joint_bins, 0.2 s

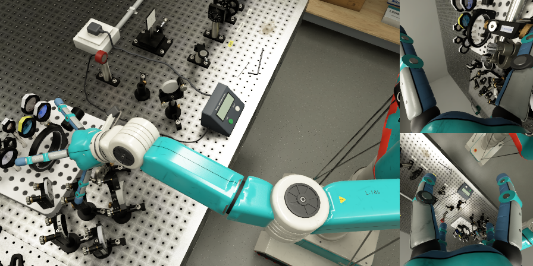R joints 139 20 -92 36 136 -115 -39, 420 -5 504, 0 0 -100, 0 100 0, 126, tips 0 -73 123, 72 0 123, 0 72 123, -72 0 123. L joints 83 56 -73 41 -102 42 -119, 761 498 263, 79 15 -60, -32 -73 -60, 126, tips 0 104 100, 102 0 102, 0 -104 100, -104 0 100. Torso joints 518. Camera 385 696 963, 18 -46 -87, -90 -43 4

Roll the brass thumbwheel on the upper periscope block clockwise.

128 128 128 127 128 128 127 255 128 128 128 128 128 128 128 128 128 128 128 128 130 120 130 112 133 128 117 255 128 128 128 128 128 128 128 128 128 128 128 128 128
